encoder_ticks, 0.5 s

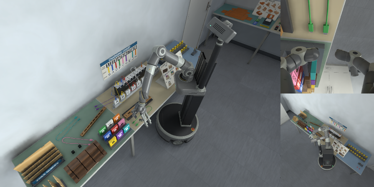R joints -4 48 41 106 130 -25 120, 541 408 99, 19 34 -92, -83 55 3, 29, tips 0 -27 158, 30 124 157, 0 25 160, -30 124 157. Torso joints 797. Base. Camera 492 1219 1442, 2 -65 -76, -100 -3 0
2001,2596,2518,3255,3532,1763,3415,29,0,-27,158,30,124,157,0,25,160,-30,124,157,797,0,0,2048

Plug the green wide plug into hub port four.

1790,2586,2245,3278,3397,2001,3627,29,0,-27,158,30,124,158,0,26,160,-30,125,157,797,0,0,2048
